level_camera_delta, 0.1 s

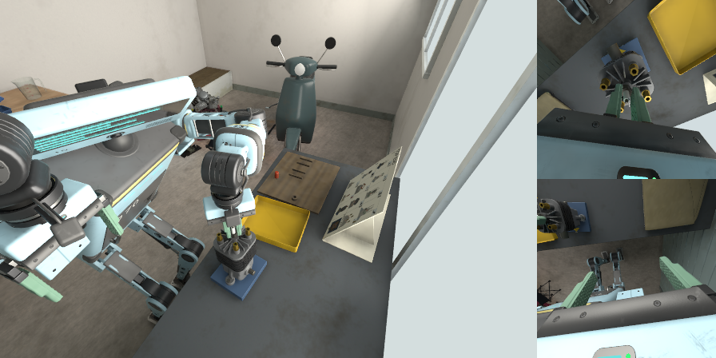R -291 358 204, 0 100 0, -33 0 -95, 110. L -88 522 374, 0 100 0, 95 0 30, 16. Base. Camera 1484, 0 67 74, 100 0 0

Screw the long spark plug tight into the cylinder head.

R500500500 L500500500500500500515 B500500500
